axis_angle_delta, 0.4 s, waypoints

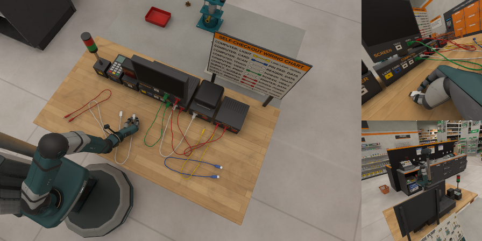R 179 563 860, -37 79 -48, 91 42 0, 2, tips 17 35 124, 17 60 126, 6 44 69. Base. Camera 633 268 2088, -15 31 -94, 90 44 0

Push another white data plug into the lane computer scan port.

position: 0.0 0.0 0.8; rotation: -0.96 0.11 -0.24 0.3; gripper: 0.0; thumb: 0.0 1.4 -0.5; index: 0.2 -1.7 -0.6; middle: 0.0 0.0 -0.5
base: 0.0 0.0 0.0
